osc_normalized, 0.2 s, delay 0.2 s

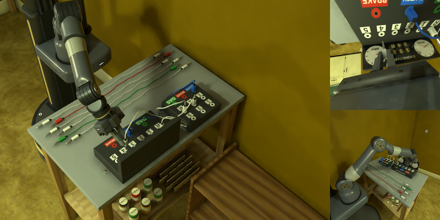R 726 -206 932, 59 16 -79, -27 96 0, 13. Base. Camera 1470 -730 2144, -47 46 -75, 68 73 2

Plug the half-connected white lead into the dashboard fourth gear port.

[0.002, 0.004, -0.024, -0.003, -0.001, -0.003, 1.00, 0.000, 0.000, 0.000]
